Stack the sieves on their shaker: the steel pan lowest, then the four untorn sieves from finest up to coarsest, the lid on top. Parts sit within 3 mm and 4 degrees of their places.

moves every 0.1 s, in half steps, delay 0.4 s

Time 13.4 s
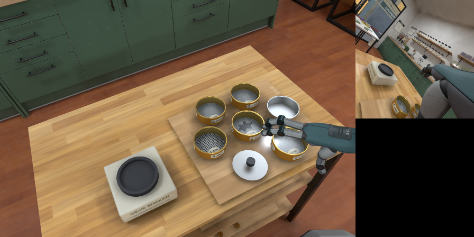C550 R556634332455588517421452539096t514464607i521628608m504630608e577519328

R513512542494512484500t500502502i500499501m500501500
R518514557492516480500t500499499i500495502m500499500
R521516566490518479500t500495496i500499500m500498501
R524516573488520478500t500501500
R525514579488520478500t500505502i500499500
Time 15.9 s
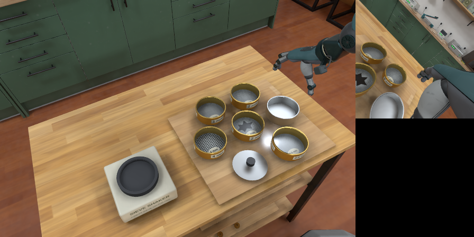C550 R579645404500600500449500586096t515478618i521616618m504617619e611508358

R500542500e499542502
R500552500e498550503
R500554500e498552503
R501550498e499550502
R500544500e500544500
R500540500e501540498
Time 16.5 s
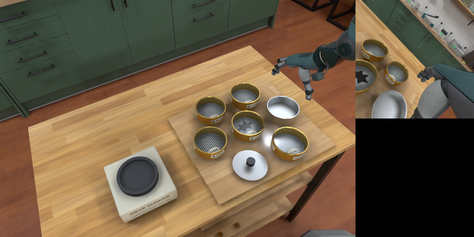C550 R579651404500600500449500586096t515478618i521616618m504617619e611513359

R500532500e503534495
R500518500e504520493
hold
hold
hold
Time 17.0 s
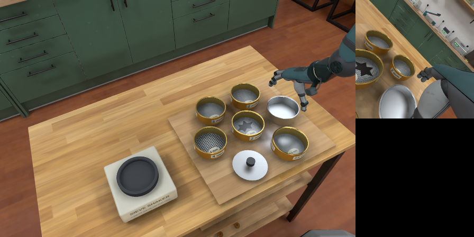C550 R579663404500600500449500586096t515478618i521616618m504617619e610526359

hold
R502522504
R503546507
R501564506
R501564503500500500500
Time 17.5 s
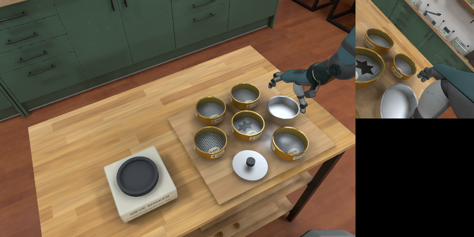C550 R579665404500600500449500586096t515478618i521616618m504617619e611528358

R502554501
R502538501
R500520500
hold
hold
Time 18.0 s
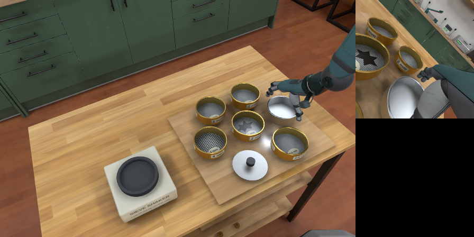C550 R579677405500600500449500586096t515478618i521616618m504617619e608538363

hold
Rt500505503i500496503m500495503
hold
Rt500505502i500494503m500495503
Rt500506503i500493504m500495503
Rt500501500i500499501m500495503
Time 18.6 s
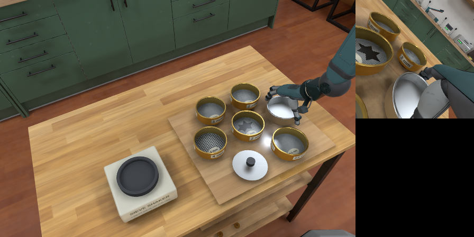C550 R579681405500600500449500586096t515478618i521616618m504616620e607543365

Ri500499500m500495502
Rt500501500m500494501
Ri500498500m500495500
Rm500495500
Rm500495500
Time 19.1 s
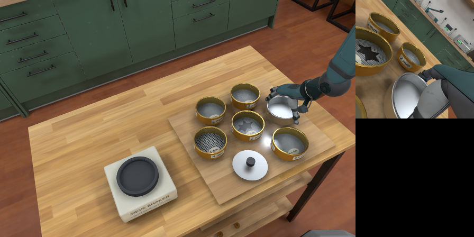C550 R579680405500600500449500586096t515482620i521614621m504608625e607542365

Rt500505501i500492503m500499500
Rt500512504i500487505m500497501
Rt500519505i500483506m500494501
Rt500521505i499483505m500493501
R502502497
R501500498m500492500
R500488500m500491500
R500468500
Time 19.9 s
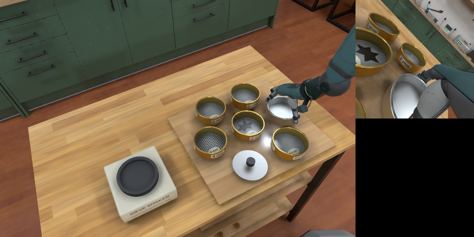C550 R579680406500600501449499586096t515483621i521609623m504601626e607542365

R495446497
R486426493500496500500t499515503m501489501
R468418484500492500500
R445418471500486500500
R425432458498482499500
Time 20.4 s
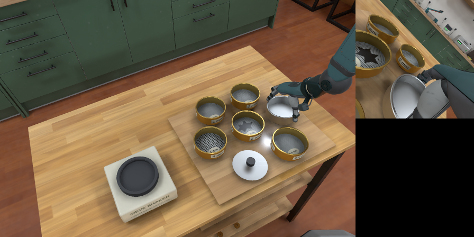C550 R579677405500600500449500586096t515488622i521607623m503603625e608539364

R409452450498478499500
R401470447500476500500
R398480445500476500500
R397486442500476500500
R395490441499478502500t498515502m502487500
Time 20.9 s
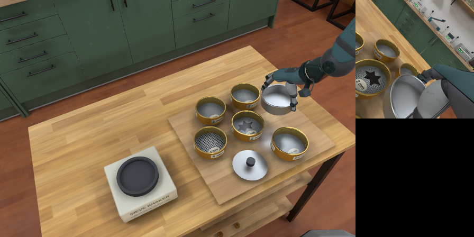C550 R569658400500600500441500581096t515488623i521608623m503604626e607524352

R395494441499478502500
R395496441500478500500
R395498441500478500500
R397498442499480502500
R397500442501482503500t498512502m501485501
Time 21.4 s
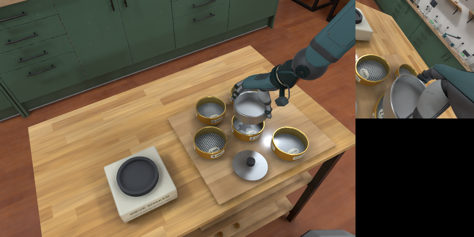C550 R543653386501600500425500567096t515488623i521608623m503604626e597523342

R397500442501482503500
R398500440500482500500
R398500440500482500500
R397498442501484503500
R397500442501484503500
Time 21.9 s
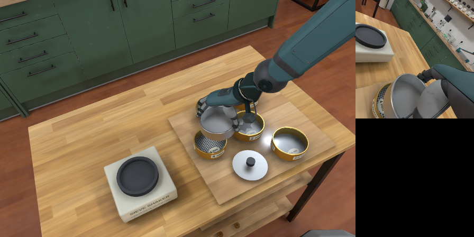C550 R517653372501600500414501552096t516489623i522610623m504605625e586528334

R397500442499484502500
R399500443500486500500t497512502i499483505
R404498446499488502500
R411498449501488503500
R423498457501490503500
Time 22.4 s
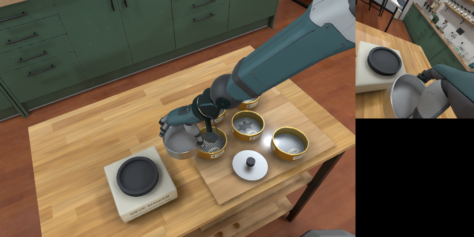C550 R490653357500600500407500538096t515489623i522609623m504605625e576538326

R438500464501492503500
R454500475
R469498482499496502500
R483498489
R493498496
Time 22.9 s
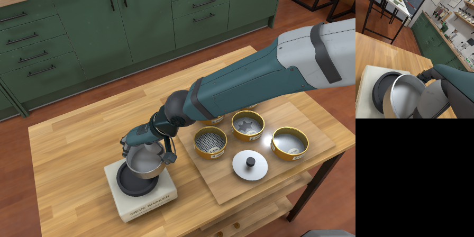C550 R466653344501600500404501527096t515488623i522609623m504604625e568555320

R498498499
hold
Rt499512502i497484505m502485501
R502500501499500502500
R503504502498504503500
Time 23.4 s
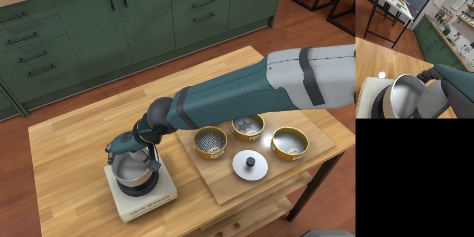C550 R459654340500600500403500524096t514488623i522609623m504604625e565563317

R505510503497506505500
R505516503498506506500
R503520502498504506500
R502522501497504505500
R502524501498504503500
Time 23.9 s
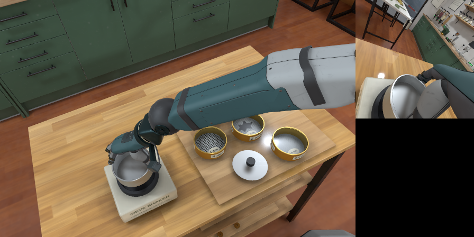C550 R459654340499600499403499526096t515488623i521609623m504604626e565563317

R502522501
R502520501
R500512500
R502508501
hold
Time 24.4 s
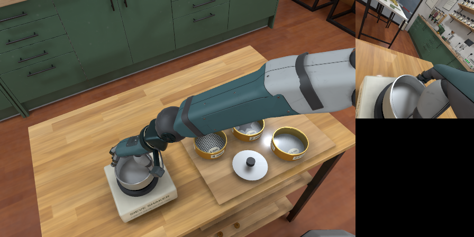C550 R459660340494600497405495530096t515488623i521609623m504604626e565565318

hold
hold
R500506500t499506501i499492503m501493501
Rt500501500i500501500m500500501
Rt500498500i500502499m500502500
R502502501t500496499i500506497m500504498
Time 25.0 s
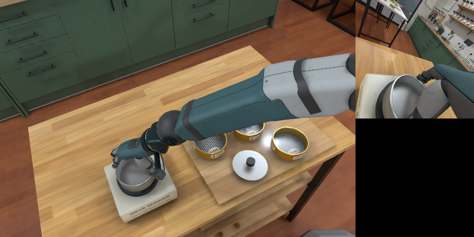C550 R459662340494600498405495530096t515488623i521609623m504604626e565567318

Rt500492497i500509495m500510494
R502498501t498489493i500512491m500511493
R500486500t500493495i500511492m500507496
R500472500t500498498i500503497
R501454498t502502501i500495503
